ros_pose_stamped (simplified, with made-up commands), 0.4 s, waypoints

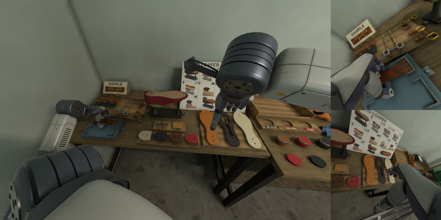R 443 83 263, 0 0 -100, 100 0 0, 96, tips 15 -12 123, 21 106 124, 4 106 125, -13 107 122, -28 104 102. L 281 613 19, 6 -9 -99, -84 -54 0, 20, tips 17 -22 107, 17 -69 108, 6 -45 63, -10 -43 56, -22 -42 51. Base. Head 38 42. Camera 116 52 532, 59 46 -66, 61 -79 0
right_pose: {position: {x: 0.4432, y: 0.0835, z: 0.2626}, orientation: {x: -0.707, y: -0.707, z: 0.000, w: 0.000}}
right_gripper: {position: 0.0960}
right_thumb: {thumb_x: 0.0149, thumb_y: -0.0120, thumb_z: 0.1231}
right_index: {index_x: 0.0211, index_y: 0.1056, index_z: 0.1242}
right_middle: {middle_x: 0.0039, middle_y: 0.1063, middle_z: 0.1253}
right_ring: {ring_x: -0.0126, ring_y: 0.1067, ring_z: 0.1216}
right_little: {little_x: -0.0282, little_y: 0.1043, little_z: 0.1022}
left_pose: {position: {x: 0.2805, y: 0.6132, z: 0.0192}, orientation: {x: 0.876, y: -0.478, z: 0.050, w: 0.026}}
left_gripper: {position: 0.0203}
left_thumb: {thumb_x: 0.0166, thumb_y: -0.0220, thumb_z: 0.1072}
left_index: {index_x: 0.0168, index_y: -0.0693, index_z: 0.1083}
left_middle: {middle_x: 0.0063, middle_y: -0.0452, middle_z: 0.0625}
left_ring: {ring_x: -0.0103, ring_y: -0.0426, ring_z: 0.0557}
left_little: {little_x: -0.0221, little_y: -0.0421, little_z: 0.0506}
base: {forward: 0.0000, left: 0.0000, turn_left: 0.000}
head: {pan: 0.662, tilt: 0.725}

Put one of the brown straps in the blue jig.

left_pose: {position: {x: 0.2804, y: 0.6132, z: 0.0192}, orientation: {x: 0.876, y: -0.478, z: 0.050, w: 0.026}}
left_gripper: {position: 0.0275}
left_thumb: {thumb_x: 0.0157, thumb_y: -0.0174, thumb_z: 0.1072}
left_index: {index_x: 0.0161, index_y: -0.0748, index_z: 0.1084}
left_middle: {middle_x: 0.0063, middle_y: -0.0447, middle_z: 0.0645}
left_ring: {ring_x: -0.0102, ring_y: -0.0417, ring_z: 0.0573}
left_little: {little_x: -0.0217, little_y: -0.0421, little_z: 0.0504}
base: {forward: 0.0001, left: 0.0000, turn_left: 0.000}
